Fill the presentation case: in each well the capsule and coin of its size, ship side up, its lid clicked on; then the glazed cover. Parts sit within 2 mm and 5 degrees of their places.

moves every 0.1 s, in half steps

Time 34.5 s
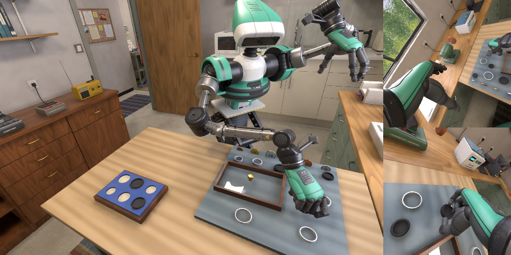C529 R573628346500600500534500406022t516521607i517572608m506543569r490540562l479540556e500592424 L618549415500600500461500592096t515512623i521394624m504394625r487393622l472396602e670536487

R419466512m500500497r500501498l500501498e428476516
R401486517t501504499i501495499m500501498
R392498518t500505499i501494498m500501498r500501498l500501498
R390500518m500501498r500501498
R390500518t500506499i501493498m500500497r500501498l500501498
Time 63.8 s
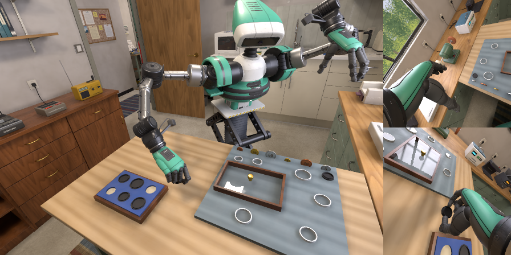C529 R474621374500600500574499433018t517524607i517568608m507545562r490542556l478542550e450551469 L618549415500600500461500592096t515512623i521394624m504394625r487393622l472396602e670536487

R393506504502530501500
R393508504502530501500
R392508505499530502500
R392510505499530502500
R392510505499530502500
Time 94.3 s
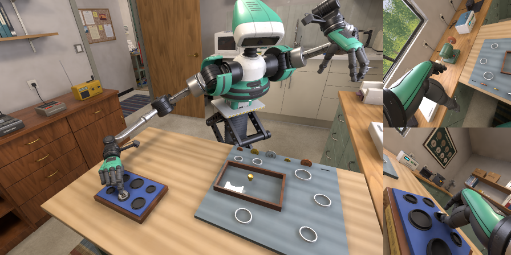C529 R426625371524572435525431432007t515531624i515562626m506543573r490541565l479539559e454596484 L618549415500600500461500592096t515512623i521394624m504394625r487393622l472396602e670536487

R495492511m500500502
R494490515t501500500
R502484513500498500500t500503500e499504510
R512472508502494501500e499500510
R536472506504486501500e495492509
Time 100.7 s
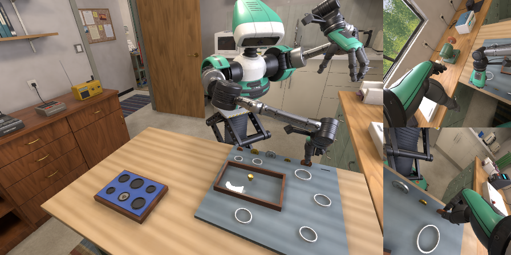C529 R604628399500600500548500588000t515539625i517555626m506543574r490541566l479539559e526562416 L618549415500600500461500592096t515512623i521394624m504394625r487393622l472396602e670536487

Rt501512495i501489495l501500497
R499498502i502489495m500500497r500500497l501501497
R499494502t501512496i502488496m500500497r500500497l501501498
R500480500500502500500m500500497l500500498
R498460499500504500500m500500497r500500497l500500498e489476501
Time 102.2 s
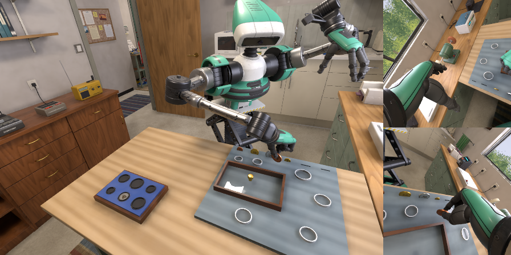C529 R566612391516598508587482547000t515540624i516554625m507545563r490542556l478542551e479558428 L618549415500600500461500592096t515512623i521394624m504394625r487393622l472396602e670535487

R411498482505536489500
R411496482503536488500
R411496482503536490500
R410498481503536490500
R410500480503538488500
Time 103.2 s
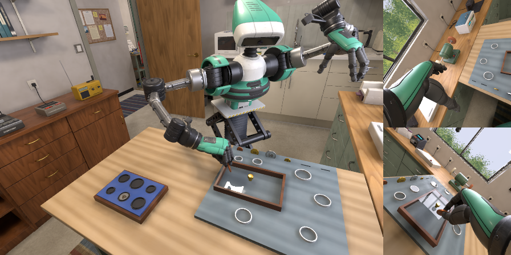C529 R519610381539592492590461483000t515540624i516554625m507545563r490542556l478542551e451568463 L618549415500600500461500592096t515512623i521394624m504394625r487393622l472396602e670536487

R411504482497538489500e482524559
R411502482495538490500
R411506484495536490500
R413506483495536490500
R413508483495536490500
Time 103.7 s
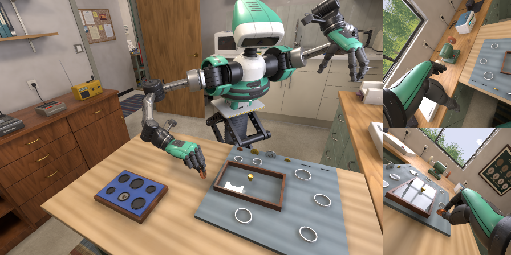C529 R495611375542587475575451456000t515540624i516554625m507545563r490542556l478542551e447573478 L618549415500600500461500592096t515512623i521394624m504394625r487393622l472396602e670536487

R413508483494536492500
R413508483492538491500e501528540
R413508483492538491500e504538537
R413510485492536493500e507544531
R415514483492536493500e509540528
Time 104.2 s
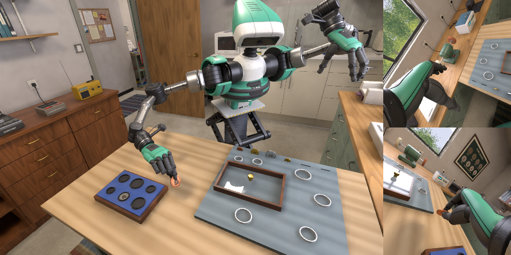C529 R472612370537582456552442437000t515540624i516554625m507545563r490542556l478542551e448581487 L618549415500600500461500592096t515512623i521394624m504394625r487393622l472396602e670536487

R418514482489538495500e508532523
R415516483489538495500e511536520
R417518484489536495500e515544513
R421522485488536497500
R435528487490532497500
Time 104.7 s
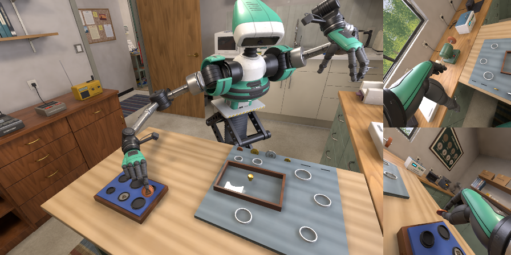C529 R449616365524575438526434430000t515540624i516554625m507545563r490542556l478542551e451592491 L618549415500600500461500592096t515512623i521394624m504394625r487393622l472396602e670536487

R453532490492526500500
R473526494494518500500
hold
hold
Rt503512496r500501500
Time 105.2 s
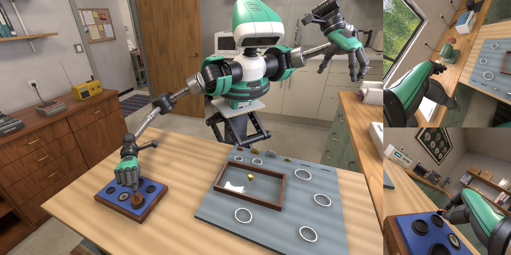C529 R442621364515572432516430430000t515540624i516554625m507545563r490542556l478542551e454597492 L618549415500600500461500592096t515512623i521394624m504394625r487393622l472396602e670536487

hold
hold
R500502500
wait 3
R499512502
R499520504
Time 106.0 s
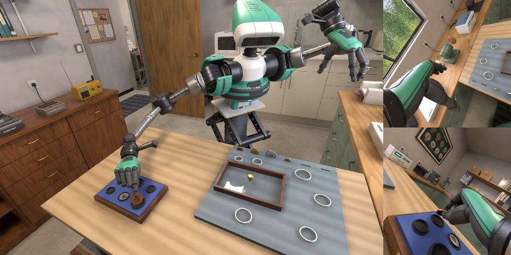C529 R442622364515572432516430430000t515540624i516554625m507545563r490543556l478542551e454597492 L618549415500600500461500592096t515512623i521394624m504394625r487393622l472396602e670536487

R499520502
R500514500
R501508496
R500504492
hold
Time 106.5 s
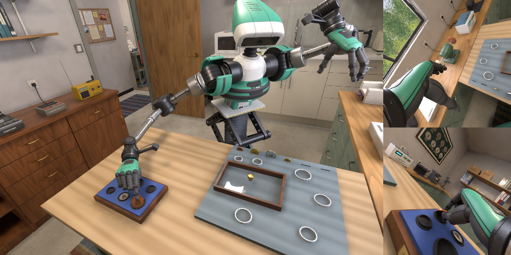C529 R442625363515572432516430430000t515540624i516554625m507545563r490543556l478542551e455599491 L618549415500600500461500592096t515512623i521394624m504394625r487393622l472396602e670536487

hold
hold
Rt501506498i501494498
Rt500501500i500499500
Rt500499500i500501500
Rt500498500i500501500
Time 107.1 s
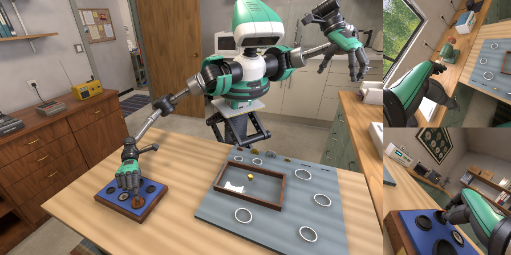C529 R442625363515572432516430430000t515539625i516555626m507545563r490543556l478542551e455599490 L618549415500600500461500592096t515512623i521394624m504394625r487393622l472396602e670536487

Rt500498500i500502500
Rt500498500i499503500
Rt500495500i499506500m500500502r500499504l500499503
Rm500499507
Rm500500505r500498507l501498506
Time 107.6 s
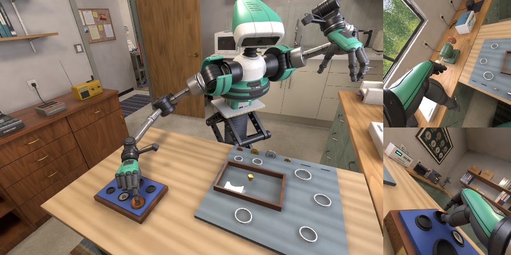C529 R442625363515572432516431430004t515533625i515560626m507544566r490542559l478541553e455599490 L618549415500600500461500592096t515512623i521394624m504394625r487393622l472396602e670536487

Rm500500502l501499503
Rm500500502r500501503l500500503
Rr500500502l500500502
Rm499501503r500500502
Rm500500502
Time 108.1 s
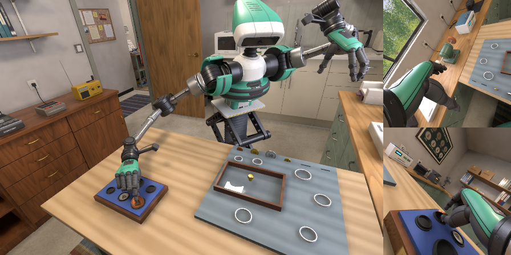C529 R442625363515572432516430430006t515532625i515562626m506544571r490541565l478540558e455599490 L618549415500600500461500592096t515512623i521394624m504394625r487393622l472396602e670536487

R501502502m500500502r500499501l501500501
R500500506m500500502r500499501
R497498510
R497496512m500500502l500499501
R497496512m500499501
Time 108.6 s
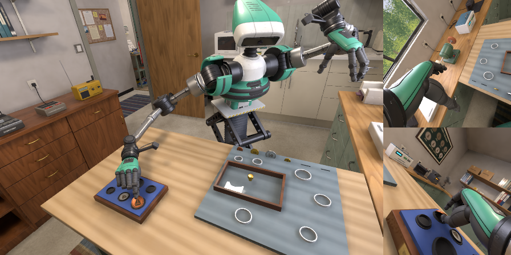C529 R441624365515572432516431430006t515532625i515562626m506544574r490540566l479539559e454599492 L618549415500600500461500592096t515512623i521394624m504394625r487393622l472396602e670536487

R496496513
R502488515500498500500
R511476512502494499500
R531472509504486499500
R554484514508474502500
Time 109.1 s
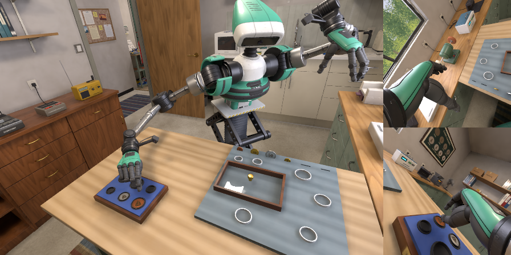C529 R446619368520573435521432430005t515532625i515562626m506543574r490540566l479539560e453595495 L618549415500600500461500592096t515512623i521394624m504394625r487393622l472396602e670536487

R570494519511466505500
R573500520511462505500
R576500518511462505500e488474484
R576500518511462505500e488470484
R575500520511462505500
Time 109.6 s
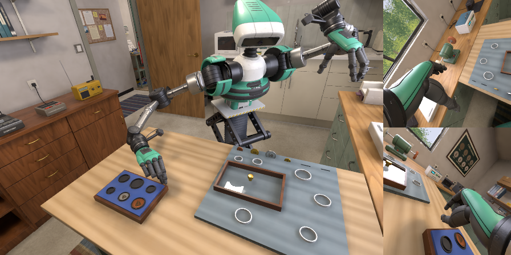C529 R466618374535581452548441435005t515532625i515562626m506543574r490540566l479539560e450589493 L618549415500600500461500592096t515512623i521394624m504394625r487393622l472396602e670536487

R575500520508464507500
R578502519508464507500
R578502519508462507500
R576502518508462509500
R576502518508464509500
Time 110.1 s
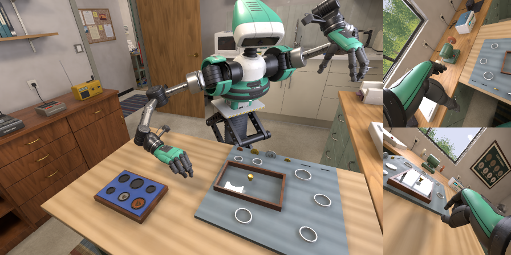C529 R487618379542586472572450452005t515532625i515562626m506543574r490540566l479539560e449583486 L618549415500600500461500592096t515512623i521394624m504394625r487393622l472396602e670536487

R578502519505464510500
R577502521505464510500
R577502521505464510500
R578502519505464510500
R580502519503462511500
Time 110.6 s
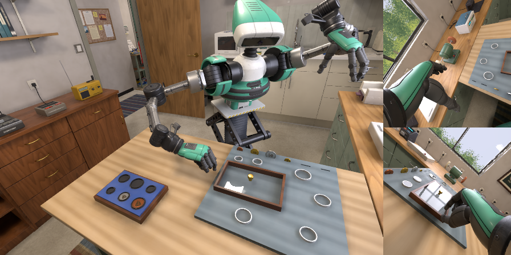C529 R508619385539591490588459477005t515532625i515562626m506543574r490540566l479539560e449577474 L618549415500600500461500592096t515512623i521394624m504394625r487393622l472396602e670536487

R580502519503462511500
R579504521501464511500
R577504521501464511500
R577504521501464511500
R577502521499464510500
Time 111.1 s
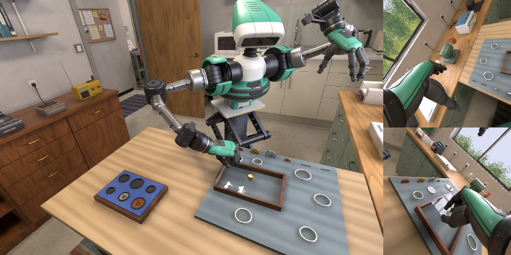C529 R529619391530595503595469508005t515532625i515562626m506543574r490540566l479539560e453568458 L618549415500600500461500592096t515512623i521394624m504394625r487393622l472396602e670536487

R579504521499464510500
R581504522497464510500
R579504521497464512500
R579504521495464511500e552484438
R579506521495464509500e555490441
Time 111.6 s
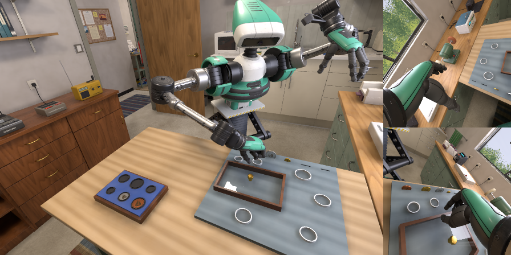C529 R550620397518598508589480541005t515532625i515562626m506543574r490540566l479539560e465561440 L618549415500600500461500592096t515512623i521394624m504394625r487393622l472396602e670536487

R579508523495464509500e561488443
R579504521493464508500e571480442
R579506523493464508500
R579508523493464508500
R579508523491464508500
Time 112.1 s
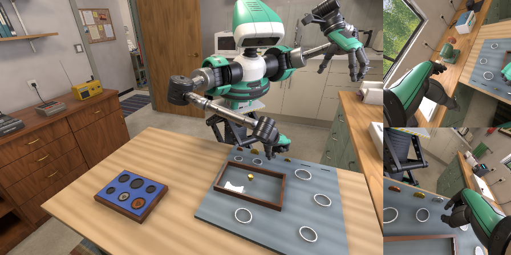C529 R571622402507600507572490569005t515532625i515562626m506543574r490540566l479539560e484558425 L618549415500600500461500592096t515512623i521394624m504394625r487393622l472396602e670536487

R577510523489464507500e586486463
R577512523490466505500e591484469
R567514520492468506500
R552516515493474504500
R531514509496484501500
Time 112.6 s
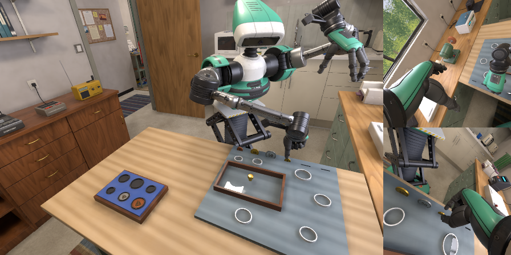C529 R587624407500600501551499586005t515532625i515562626m506543574r490540566l479539560e506556418 L618549415500600500461500592096t515512623i521394624m504394625r487393622l472396602e670536487

R511508505
hold
R500502500498500499500
R500502500
hold
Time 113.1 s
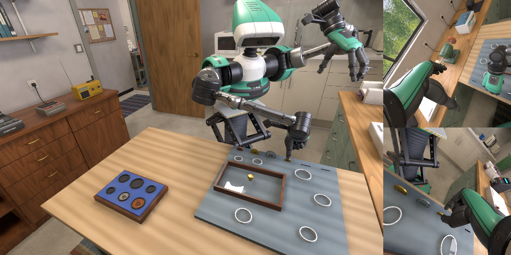C529 R589625407500600500549500587005t515532625i515562626m506543574r490540566l479539560e508556417 L618549415500600500461500592096t515512623i521394624m504394625r487393622l472396602e670536487

R500502500
R502502501
R502504501500498500500
hold
hold
hold
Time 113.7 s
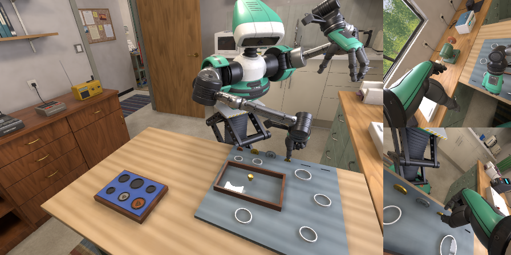C529 R589626407500600500548500588005t515532625i515562626m506543574r490540566l479539560e508556417 L618549415500600500461500592096t515512623i521394624m504394625r487393622l472396602e670536487

R500516500
R502528501
R502532501
R501524498500498500500
R501514498
